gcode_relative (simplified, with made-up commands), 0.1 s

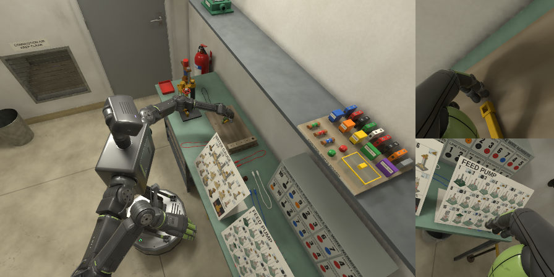R 305 -314 1205, -1 0 -100, 100 1 -1, 96, tips 15 -12 123, 21 106 124, 4 106 125, -13 107 122, -28 104 102. L 534 599 848, -12 14 -98, -75 -66 0, 71, tips 15 -3 124, 24 -89 126, 6 -90 125, -10 -40 66, -21 -39 60. Base. Camera 395 -549 2114, 0 60 -80, 100 6 4

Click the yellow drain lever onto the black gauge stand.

T2 G91 G1 X0.0 Y0.0 Z0.0 A0.0 B0.0 C0.0 S71.1
